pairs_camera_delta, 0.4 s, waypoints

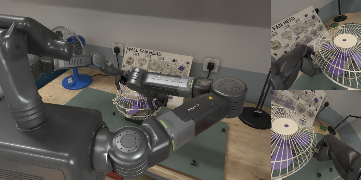R 89 84 885, 2 83 55, 81 -34 48, 0, tips 15 37 124, 16 56 126, 6 44 72, -9 41 65, -21 39 58. L -51 -5 1060, 24 92 31, -81 36 -46, 32, tips 16 -15 125, 15 -79 125, 6 -44 75, -10 -40 66, -22 -39 59. Base. Camera 714, -1 -83 -55

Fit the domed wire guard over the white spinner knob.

R: position x=-1 y=-1 z=+1 rotation rx=-0.1 ry=+0.0 rz=+0.0 grip=+1 thumb thumb_x=+0 thumb_y=+0 thumb_z=+0 index index_x=+0 index_y=-1 index_z=+0 middle middle_x=+0 middle_y=+0 middle_z=-1 ring ring_x=+0 ring_y=+0 ring_z=+0 little little_x=+0 little_y=+0 little_z=+0 | L: position x=-3 y=-1 z=+6 rotation rx=+0.2 ry=+0.2 rz=-0.3 grip=-2 thumb thumb_x=-1 thumb_y=-1 thumb_z=-1 index index_x=+0 index_y=+1 index_z=+1 middle middle_x=+0 middle_y=+0 middle_z=+0 ring ring_x=+0 ring_y=+0 ring_z=-1 little little_x=+0 little_y=+0 little_z=+0 | base forward=+0 left=+0 turn_left=+0.0
